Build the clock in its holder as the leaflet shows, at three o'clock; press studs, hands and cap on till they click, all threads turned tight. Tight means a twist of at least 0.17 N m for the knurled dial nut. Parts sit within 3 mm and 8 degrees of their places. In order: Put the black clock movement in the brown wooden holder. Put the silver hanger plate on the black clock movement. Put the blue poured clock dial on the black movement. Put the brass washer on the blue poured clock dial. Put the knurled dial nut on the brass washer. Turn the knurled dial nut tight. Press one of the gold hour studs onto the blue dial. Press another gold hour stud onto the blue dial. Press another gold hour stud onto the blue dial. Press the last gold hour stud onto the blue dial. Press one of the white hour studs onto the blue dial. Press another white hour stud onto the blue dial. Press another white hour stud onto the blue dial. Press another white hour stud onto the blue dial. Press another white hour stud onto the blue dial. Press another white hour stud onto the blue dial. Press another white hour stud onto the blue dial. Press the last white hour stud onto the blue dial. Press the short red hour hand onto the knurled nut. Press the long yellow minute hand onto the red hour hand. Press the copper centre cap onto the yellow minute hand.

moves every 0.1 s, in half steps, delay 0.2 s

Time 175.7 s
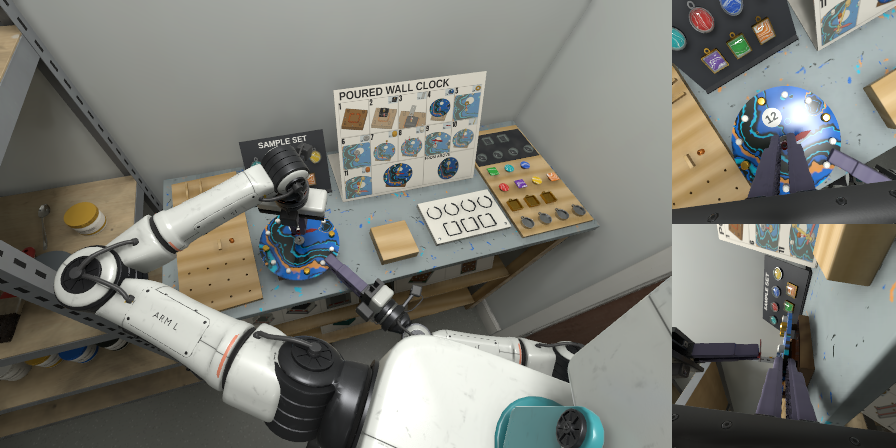C559 R504676333428500569500600500006e625662270 L487663345502598518599501488010e426608290

L500510500
L499522499
L499526499500502500500
L499522499
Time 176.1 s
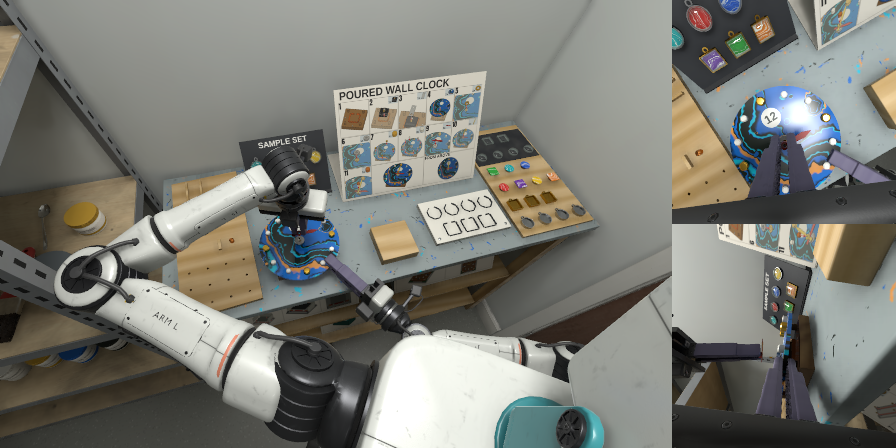C559 R504676333428500569500600500006e625662270 L487665345502598517599500488010e425607289

L500516500
L500510500
L501506501
L500506500
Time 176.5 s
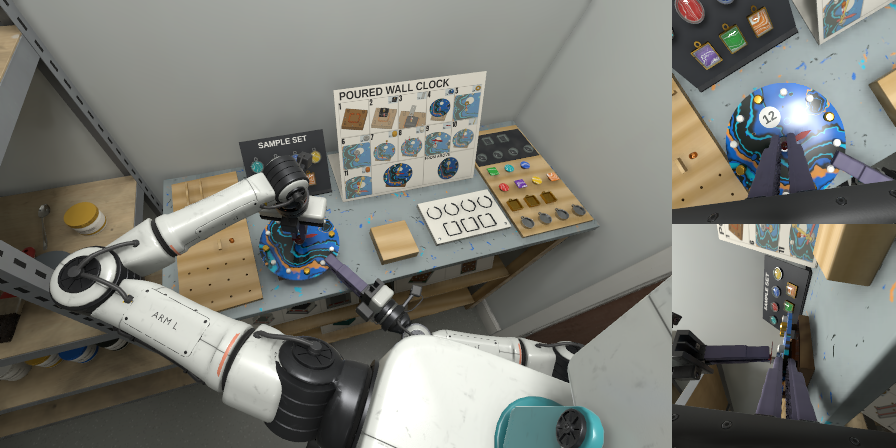C559 R504676333428500569500600500006e625662270 L487669345502598517599500487010e425607289

hold
hold
hold
L500506503
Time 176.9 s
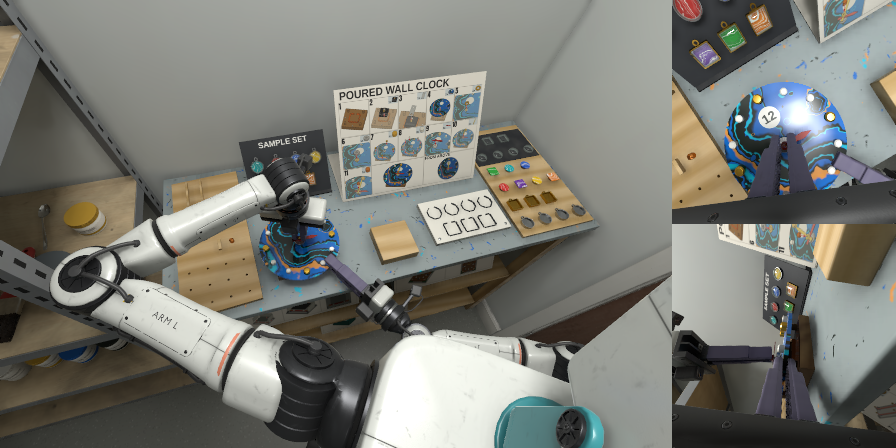C559 R504676333428500569500600500006e625662270 L487670345502598517599501487010e425607289

L500512503
L501514501
L500518500
L500524500
L500528500499500499500
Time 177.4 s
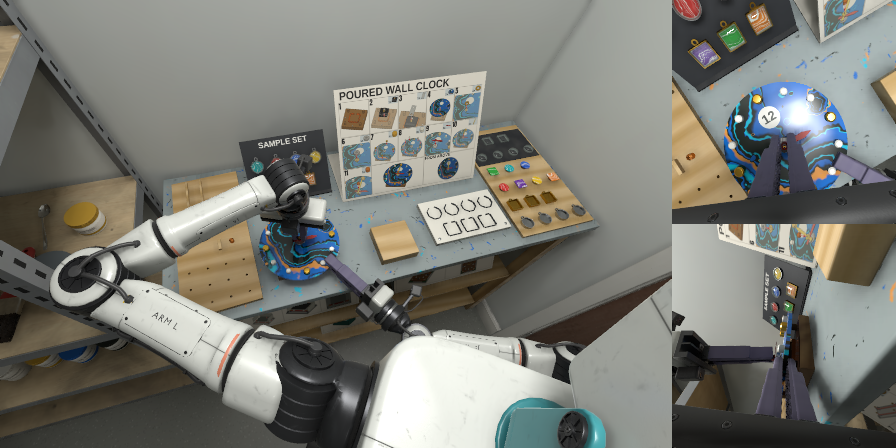C559 R504676333428500569500600500006e624662270 L487670345502598518599501487010e425607288

L500528500
hold
hold
L500512500
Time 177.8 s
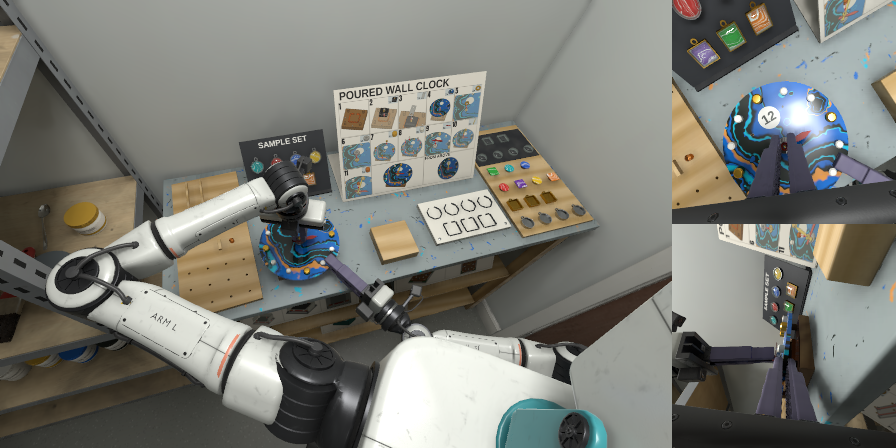C559 R504676333428500569500600500006e624662270 L487671345502598518599500487010e425606288

L500502500497500500514
L500500500
hold
L500498500
hold
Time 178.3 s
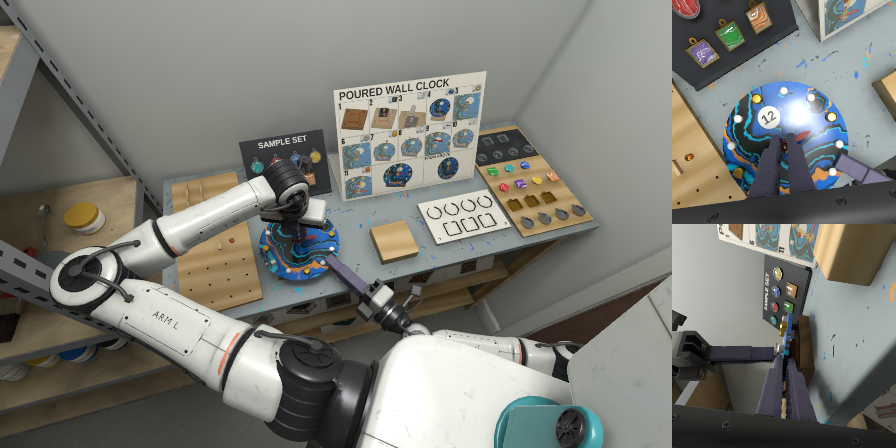C559 R504676333428500569500600500006e625662270 L487671345502599517599500487012e425607288

hold
L500498500
L500488500
L496474501500496500500
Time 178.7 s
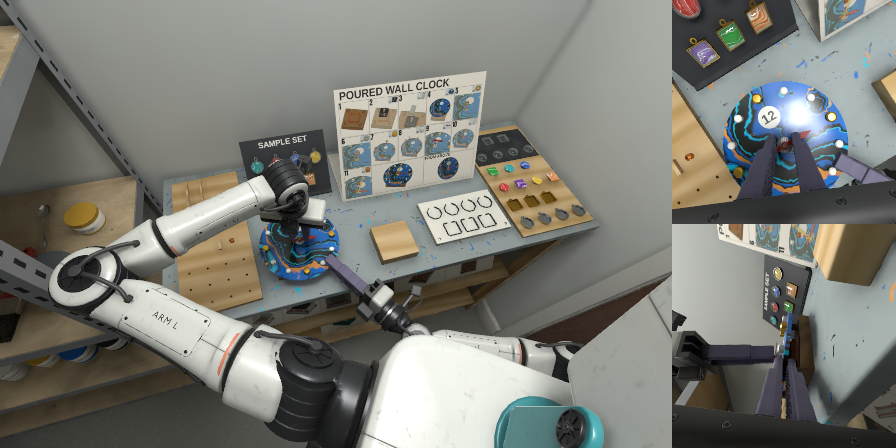C559 R504676333428500569500600500006e625662270 L487671345502599517599500487024e425607288

L475456506499482499500
L445446510496464496500
L408468515494442494500e486464455
L383498521492424494500
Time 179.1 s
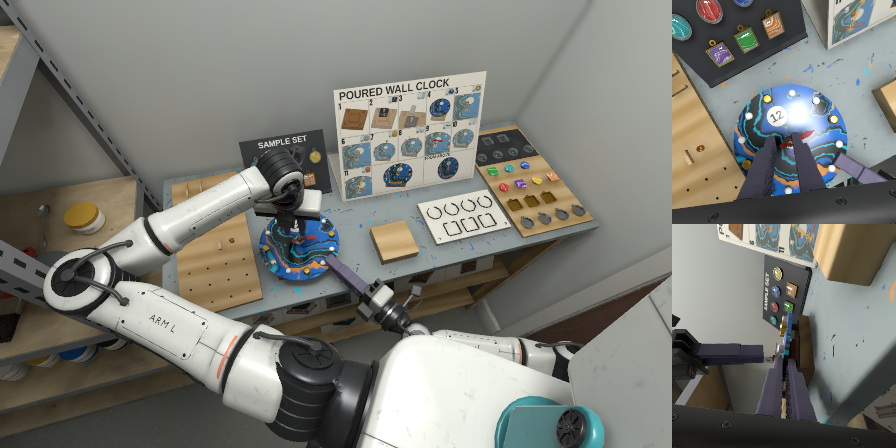C559 R504676333428500569500600500006e625662270 L481662346501599516600499501024e424604285

L373514522492416494500
L370520522493416496500
L370520522494416497500
L370520522496416499500
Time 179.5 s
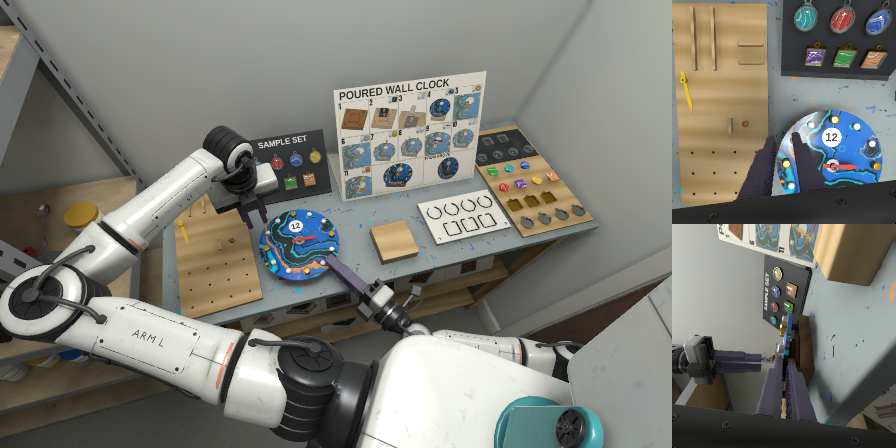C559 R504676333428500569500600500006e625662270 L454664351498600510582496558024e422597277

L370520522496416501500
L371520523496416504500
L377522521497418506500
L387524519499426504500
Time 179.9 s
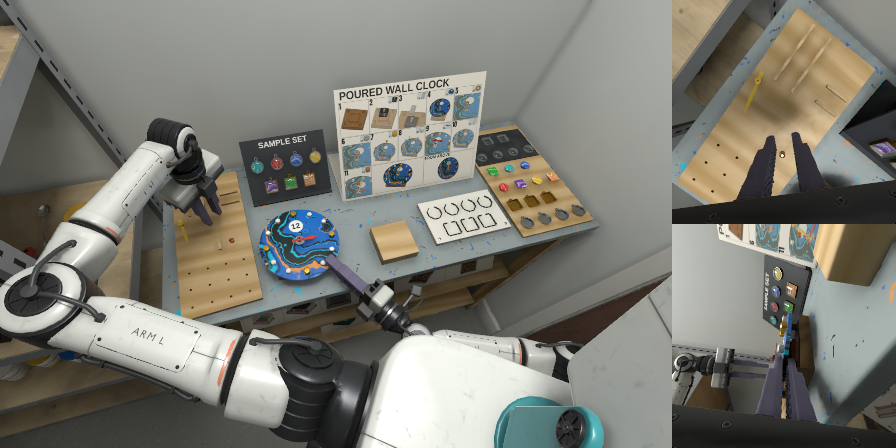C559 R504676333428500569500600500006e625662270 L426668356495600503531499595024e423597279

L416526515499446504500
L449528511500466506500
L477518506501484504500
L493506501500496503500
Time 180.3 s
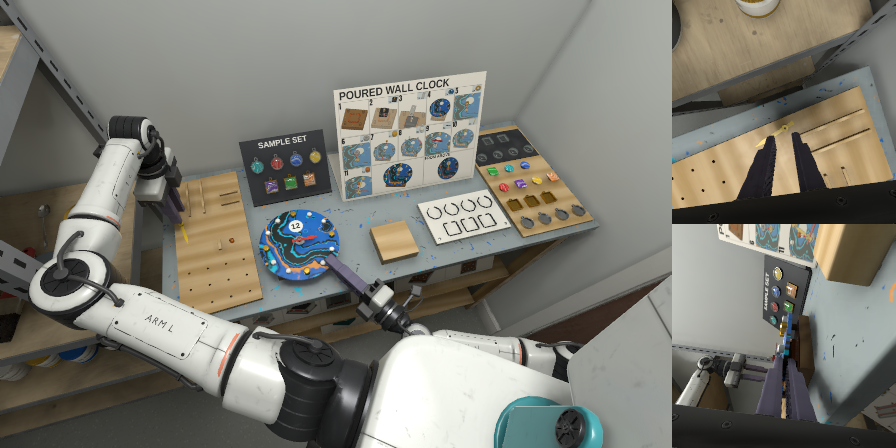C559 R504676333428500569500600500006e625662270 L407673359492600499488500599024e424604285

hold
hold
L500520500
L497540500
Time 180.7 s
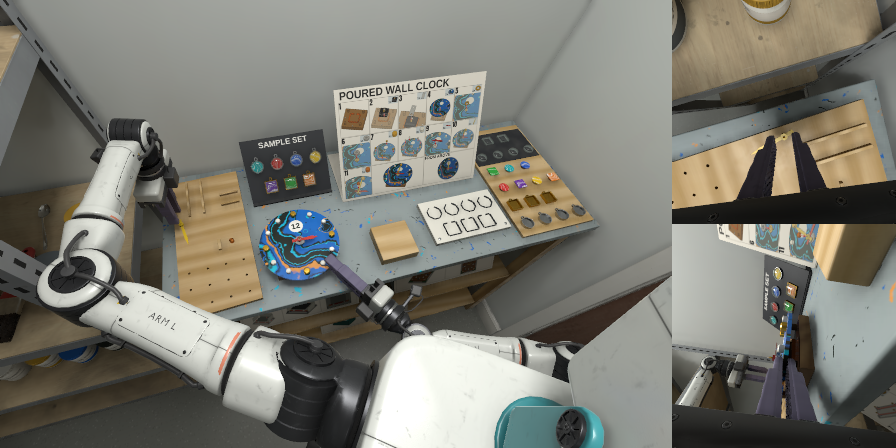C559 R504676333428500569500600500006e625662270 L406674359491600499486500599024e424604286

L497542500
L497532500
L499518501
hold
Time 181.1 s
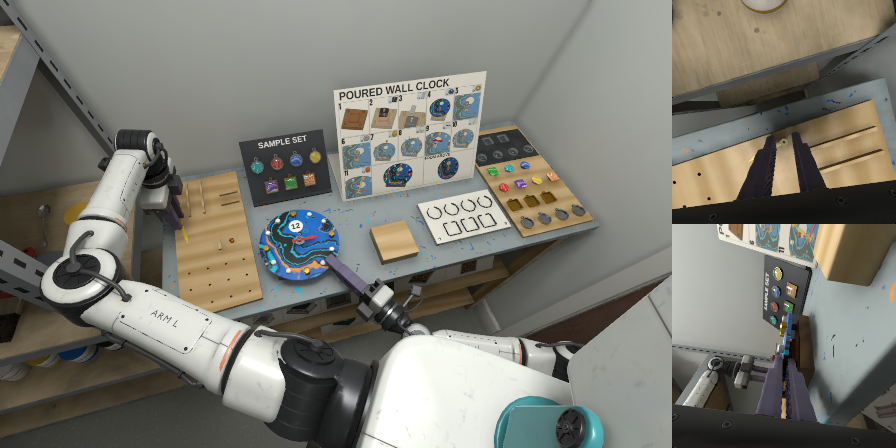C559 R504676333428500569500600500006e625662270 L406682359491600499487500599024e424605287

hold
L500500500500500500476
hold
hold
hold
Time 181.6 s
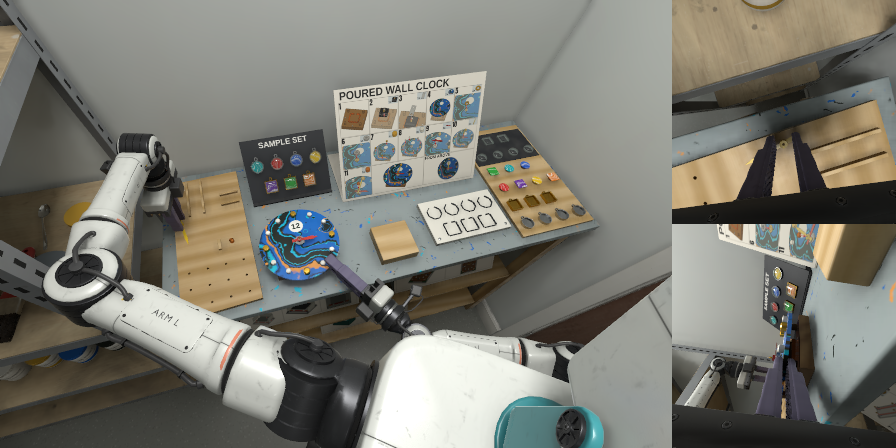C559 R504676333428500569500600500006e625662270 L406683359491600499487500599020e424605287

hold
hold
L500488500
L504474499501494499500
L533464493504466499500
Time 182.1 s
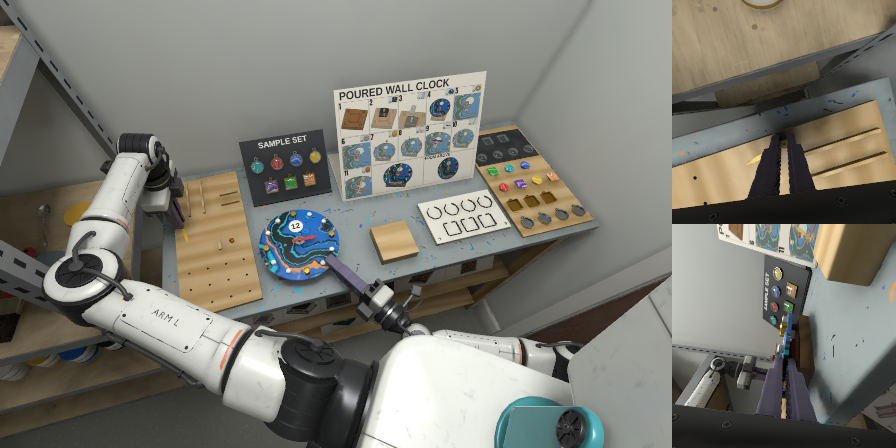C559 R504676333428500569500600500006e625662270 L406683359491600498487500599010e424605287

L567462488506436497500
L588470484504414496500e494482477
L598478482504402493500e496488482
L603484482504396493500e497490486
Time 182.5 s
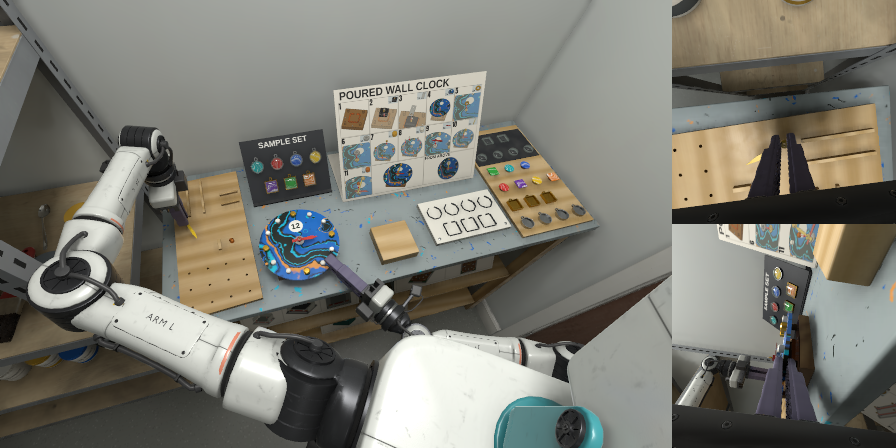C559 R504676333428500569500600500006e624662270 L415675357492600499455497589010e423600282

L605484481504396493500e499492493
L603484479501396493500e499500496
L602484481501396493500
L602484484501398493500
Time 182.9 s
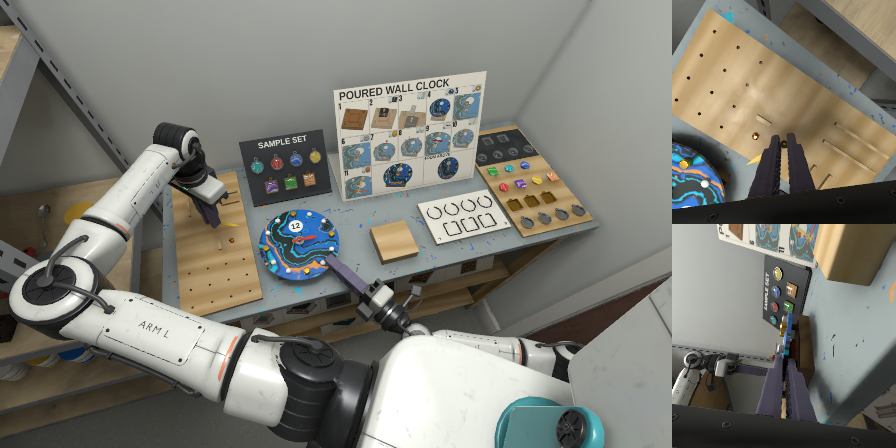C559 R504676333428500569500600500006e624662270 L437671353497600499406497533010e423599280

L599484481499398493500
L598484479496400493500
L598486482496400493500
L598486482494400494500
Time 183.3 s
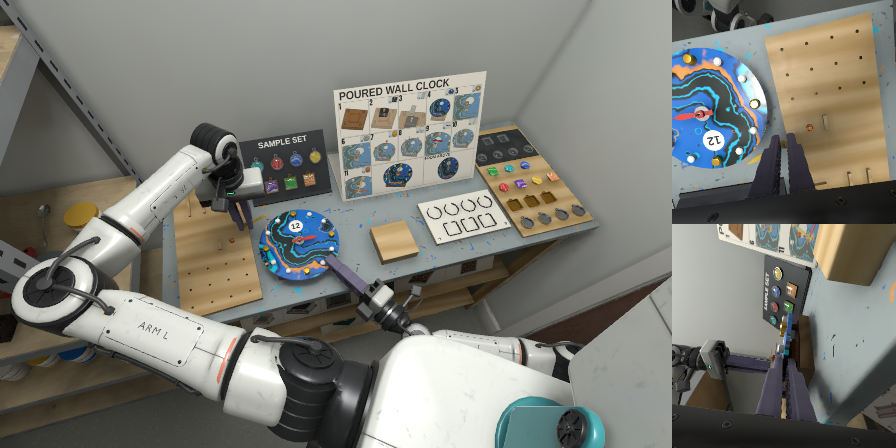C559 R504676333428500569500600500006e624662270 L459667349502600499409501458010e423601283

L598484482493400493500
L589488485494408494500
L567494488493430496500
L541500493496456496500
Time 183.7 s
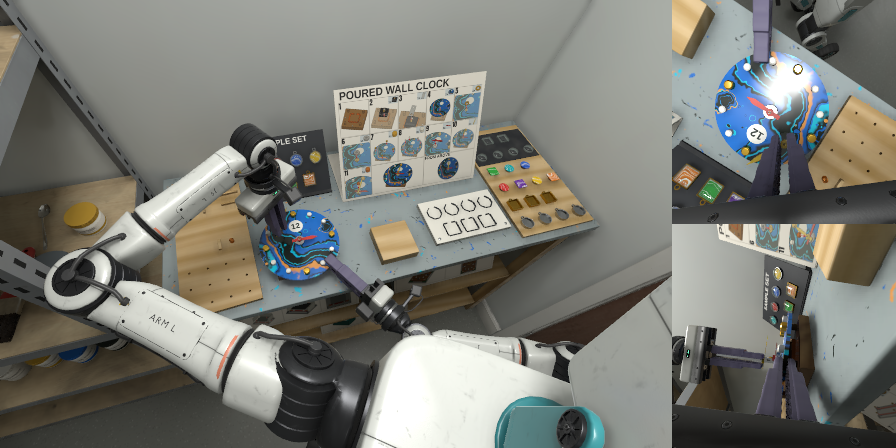C559 R504676333428500569500600500006e624662270 L480664345507600499461502408010e426609291

L520502497499480499500
hold
hold
hold
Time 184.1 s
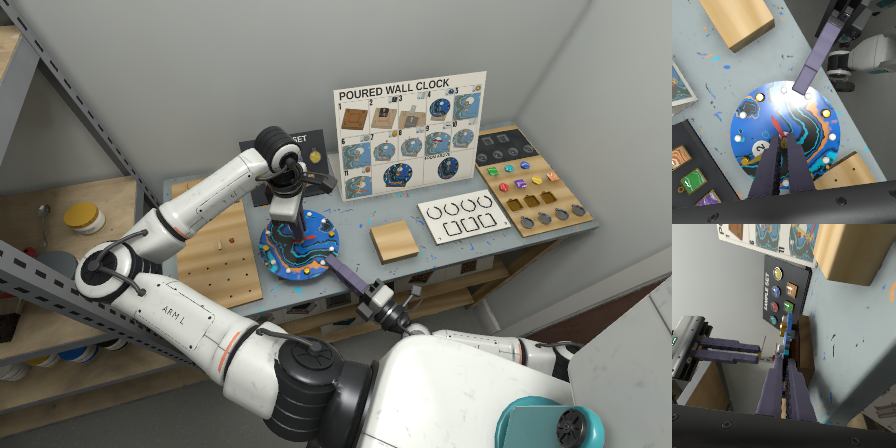C559 R504676333428500569500600500006e625662270 L488664343508600499488500401010e428612294

hold
hold
L497500500
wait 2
L500516500500498500500
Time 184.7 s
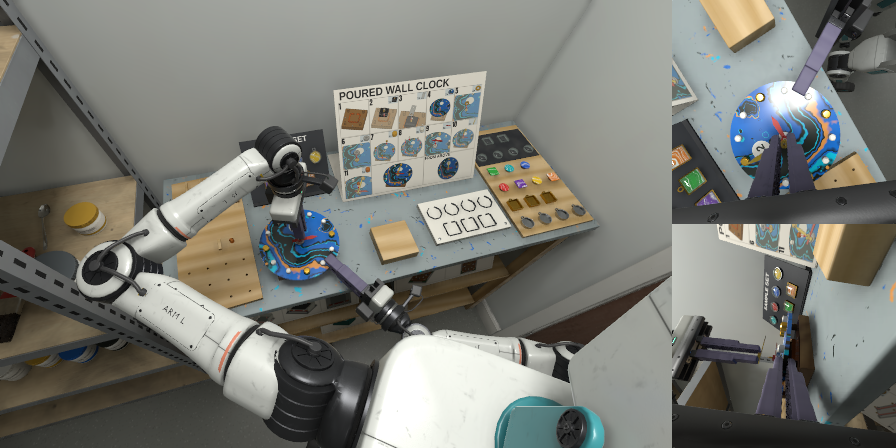C559 R504676333428500569500600500006e625662270 L488664343509600499488500401010e428612294

L500530500500496500500
L500524500
L500510500
L500506500
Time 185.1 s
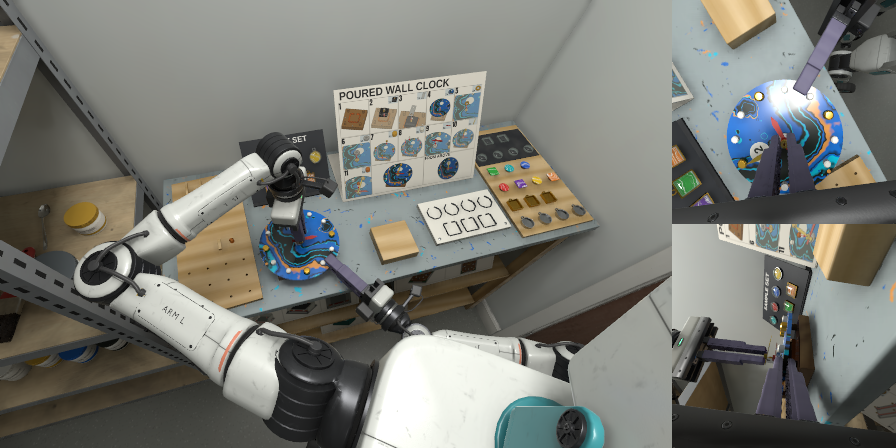C559 R504676333428500569500600500006e625662270 L488668343509600499489500401010e427612293

L500506500
hold
hold
hold
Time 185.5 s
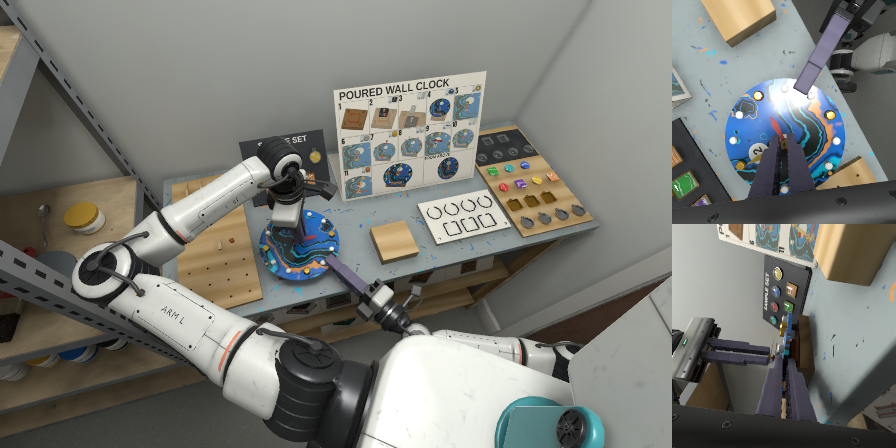C559 R504676333428500569500600500006e625662270 L488669343508600499489500401010e427611293

L501508499
L501514499
L501518499499500499500
L501524499
L501524499
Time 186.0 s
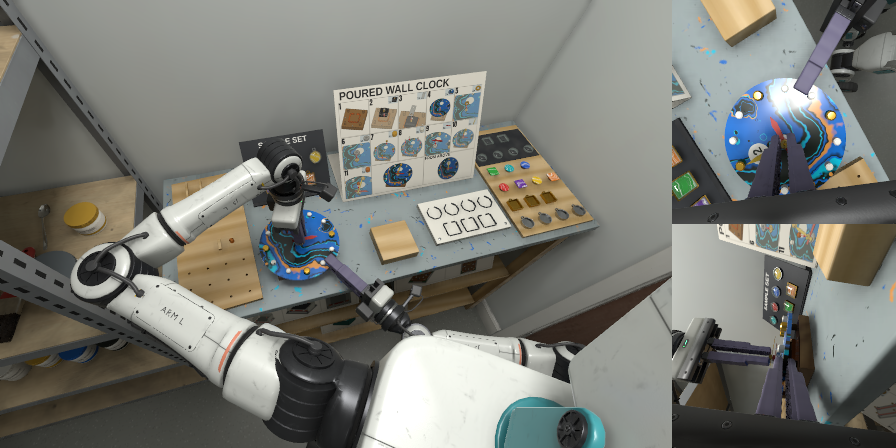C559 R504676333428500569500600500006e624662270 L488670343508600500490501401010e427611293

hold
hold
L500510500
L499500499499500499514
hold
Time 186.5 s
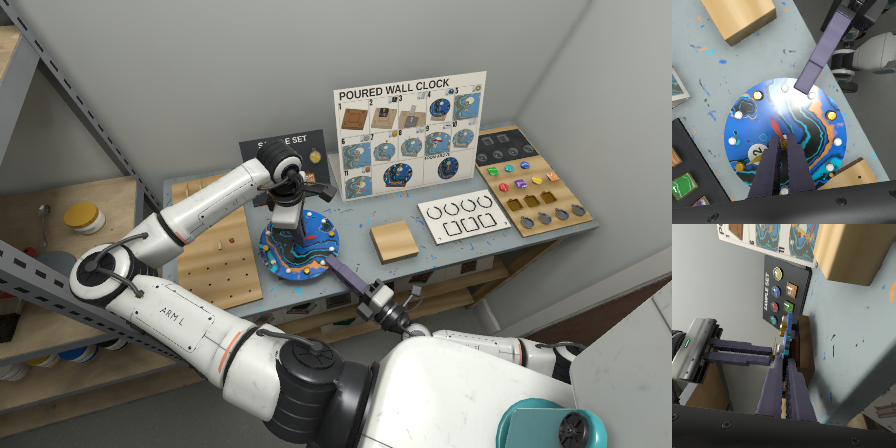C559 R504676333428500569500600500006e624662270 L488670343509600500489501401010e427611293

L500498500
hold
L500498500
L500488500
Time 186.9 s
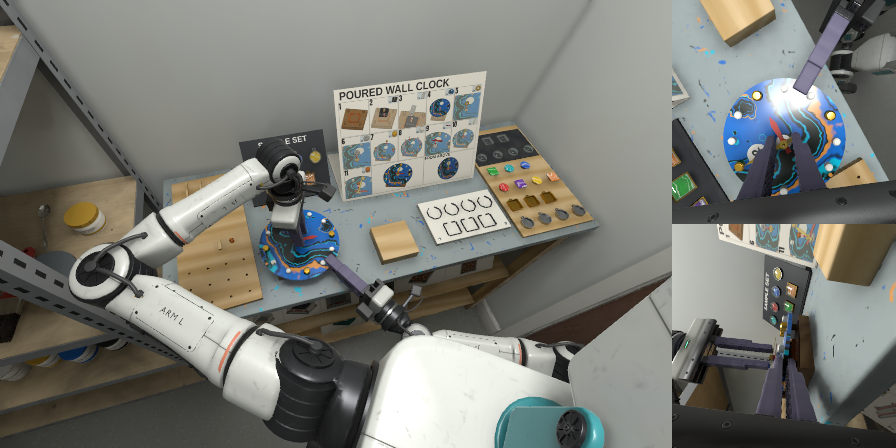C559 R504676333428500569500600500006e625662270 L488670343509600499489500401024e427611292

L493478501
L456480504
L414490507
L383508509e479436433
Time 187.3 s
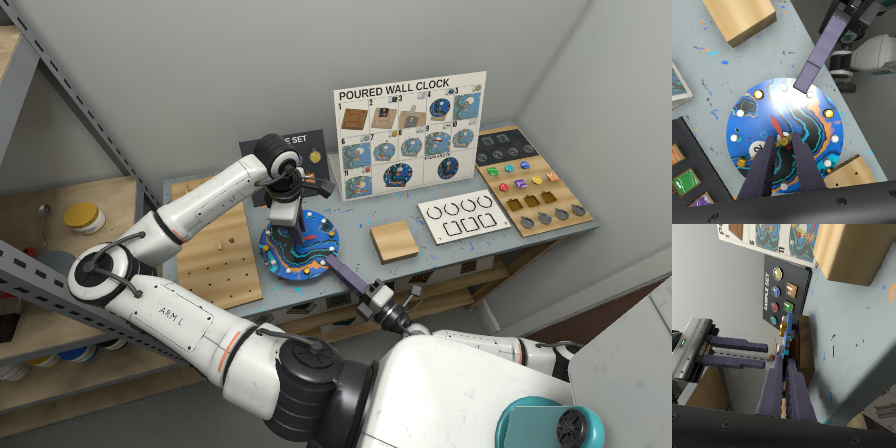C559 R504676333428500569500600500006e624662270 L484666344509600499489500401024e426608290

L370520513e488444442
L367526513
L374528512
L402524509500500503500
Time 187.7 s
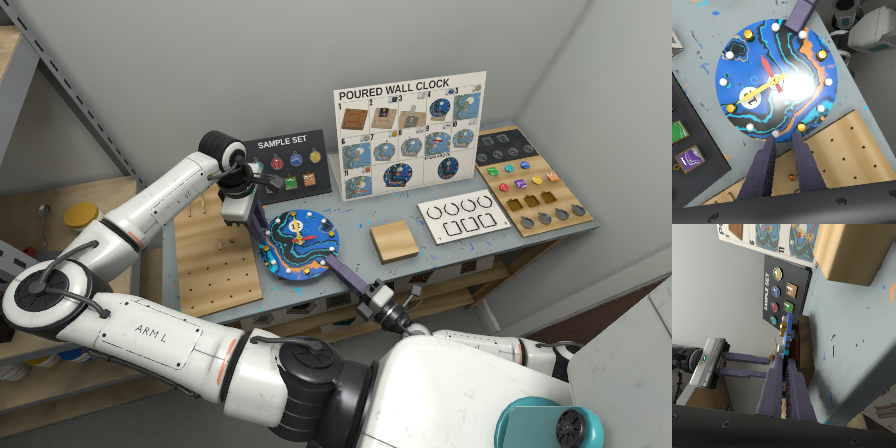C559 R504676333428500569500600500006e625662270 L457670346510600499490500401024e422596277

L435518505
L469510503
hold
hold
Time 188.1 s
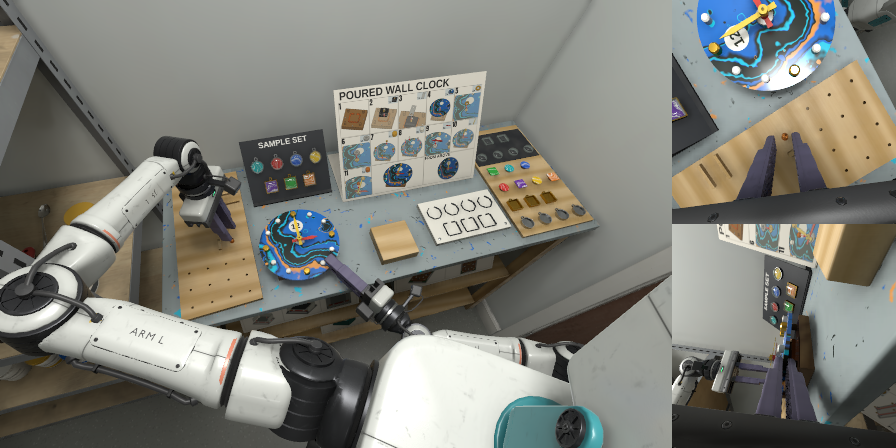C559 R504676333428500569500600500006e625662270 L441674348509600499489500401024e422594275

hold
L500500500
L500504500
L500522500
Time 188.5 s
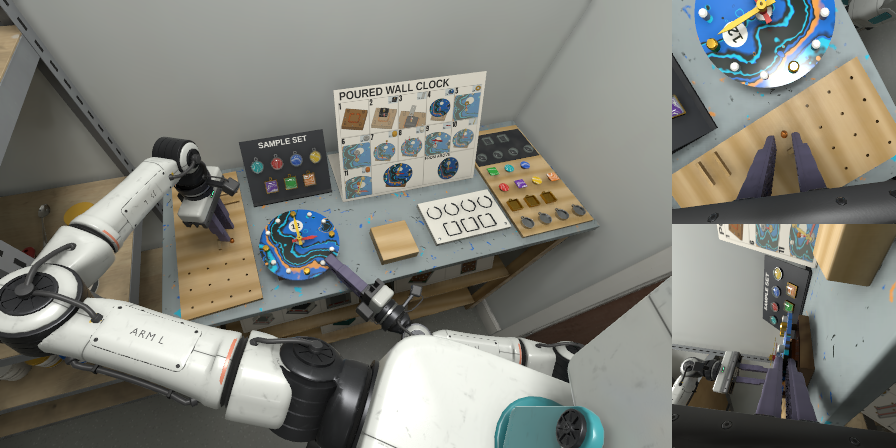C559 R504676333428500569500600500006e625662270 L441674348509600499490500401024e422593275

L503538500
L503540500
L503534500
L500518500
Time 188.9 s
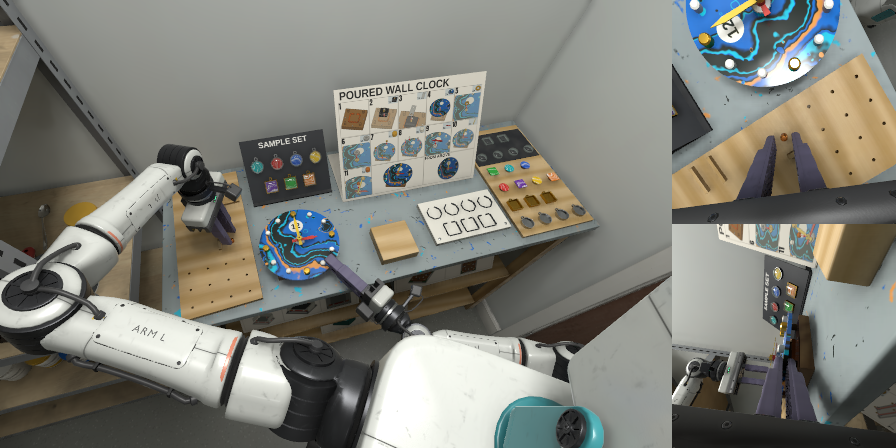C559 R504676333428500569500600500006e625662270 L442680348509600499489500401024e423595277

L500506500
L500500500
L500500500500500500476
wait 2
L500500500
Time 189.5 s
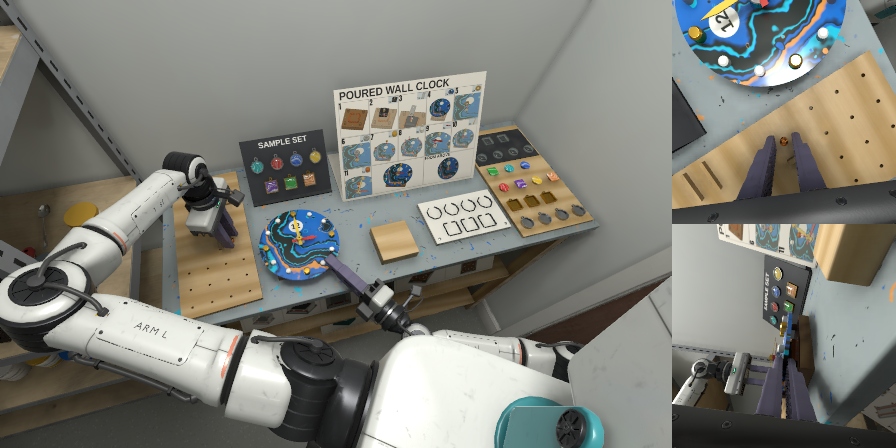C559 R504676333428500569500600500006e625662270 L442683348508600499490500401024e423595277

hold
hold
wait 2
L500488500
L506472500
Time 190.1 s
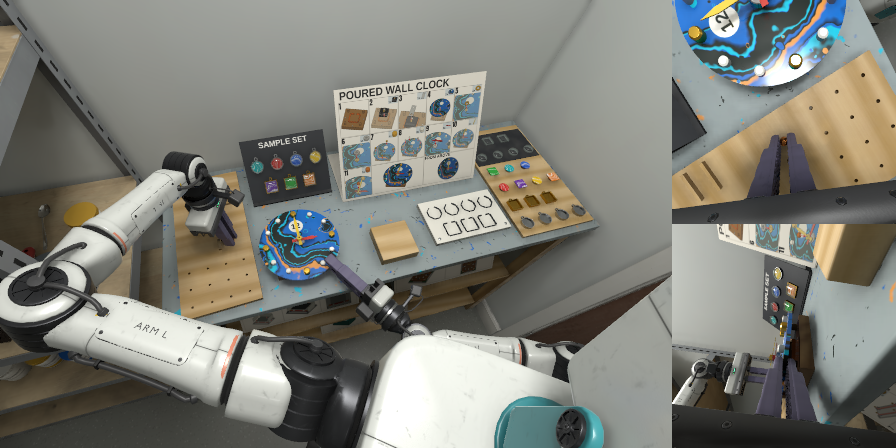C559 R504676333428500569500600500006e625662270 L442683348509600499489500401011e423595277

L538456496
L576448492
L609450491e499522513
L627458489
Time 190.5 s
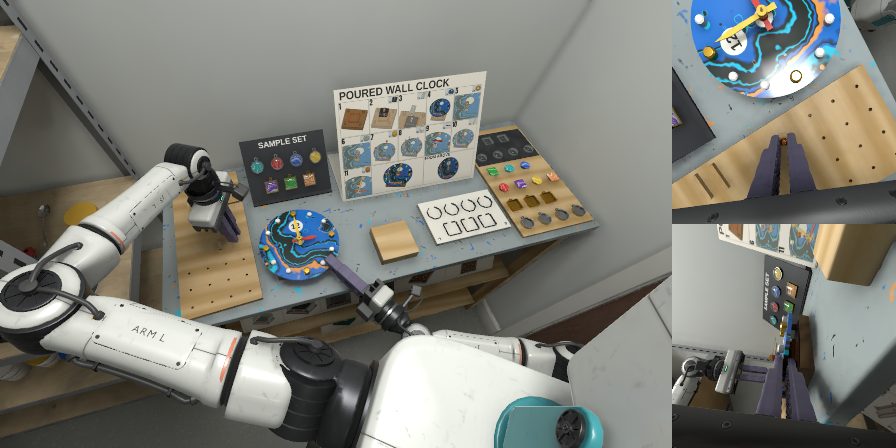C559 R504676333428500569500600500006e625662270 L450674347508600499490500401011e423594276

L630462489
L623466488
L598476491
L567488493
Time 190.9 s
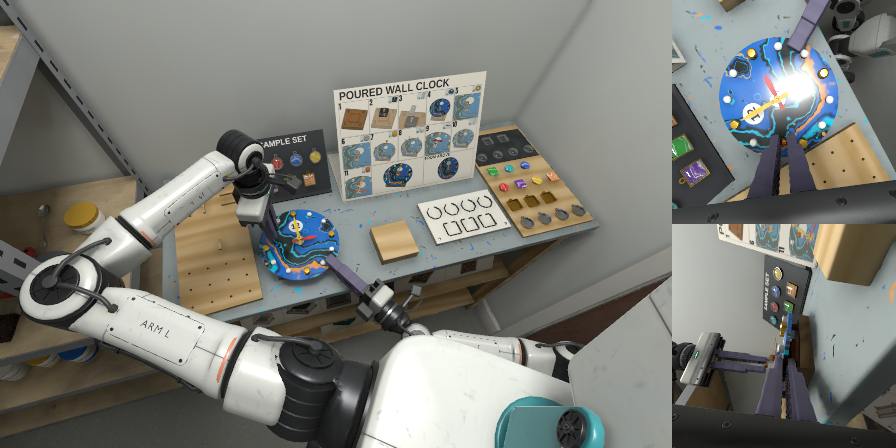C559 R504676333428500569500600500006e624662270 L477665344508600500490500401011e424605287

L534496497
hold
hold
hold
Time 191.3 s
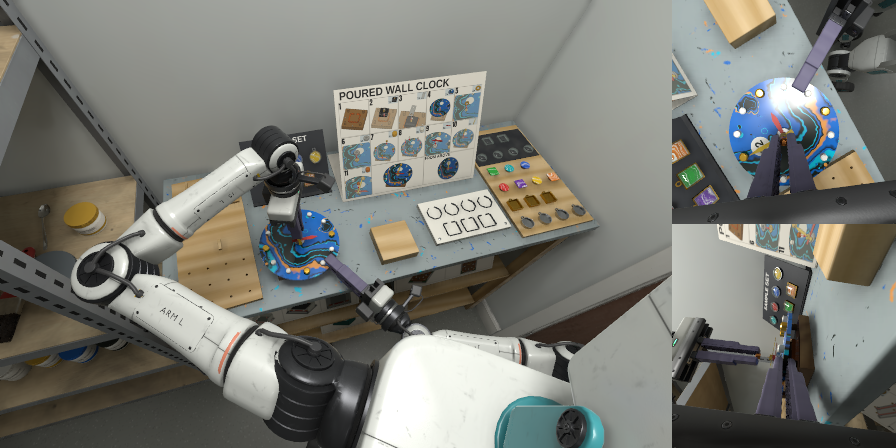C559 R504676333428500569500600500006e625662270 L486663343508600499490500401011e427611293

L501512501
L501524501
L500522500
L500514500
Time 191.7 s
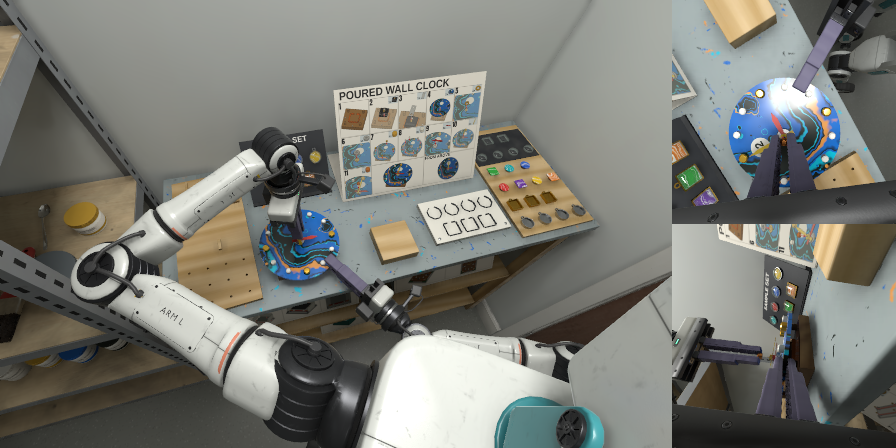C559 R504676333428500569500600500006e625662270 L487666343508600499490500401011e427611293

hold
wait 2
L500508500
L500514500
L500516500
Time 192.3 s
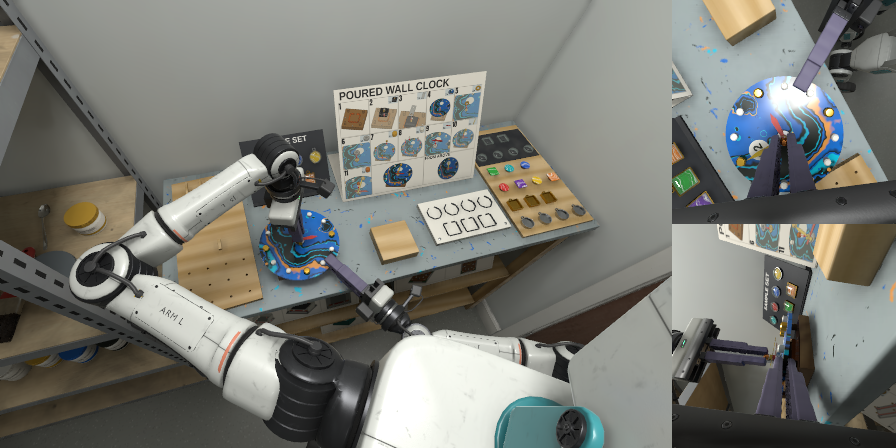C559 R504676333428500569500600500006e625662270 L486668343508600499490500401011e427611292

hold
hold
L500506500
R500500500499500499510 L500500500500500500513
R500500500499500499509
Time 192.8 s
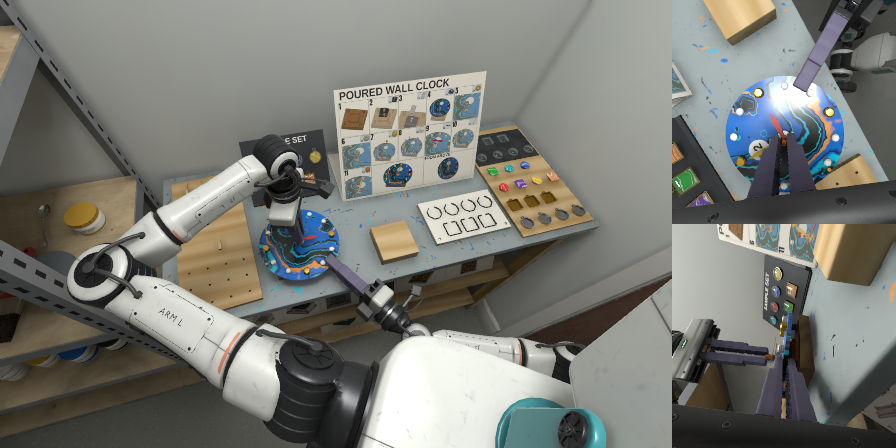C559 R504676333428500569500600500006e624662270 L486668343509600499490500401011e427611292

R500502500500500500500
hold
L500498500
hold
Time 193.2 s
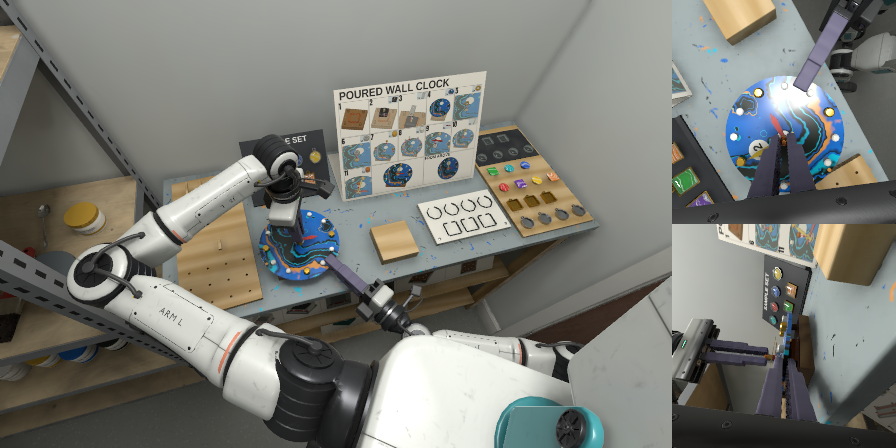C559 R504676333428500569500600500015e625662270 L486668343509600500490501401024e427610292

R503498497
R516498487 L500488500
R528500475 L500470500
R537498466 L500438500
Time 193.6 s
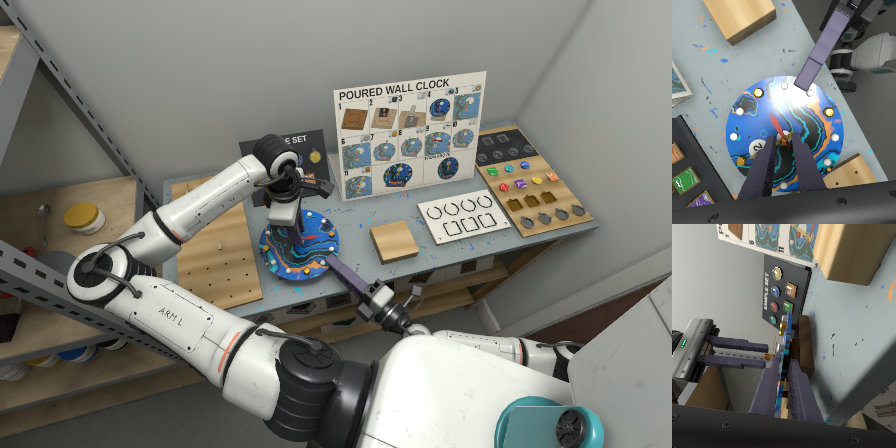C559 R505676332428500569500600500015e626662269 L486667343509600500490500401024e427610292

R538494465e541496488 L501414499499500501526
R527492473 L500428494
R514494486 L501454490500500503500
R509494492 L501468487500500503500
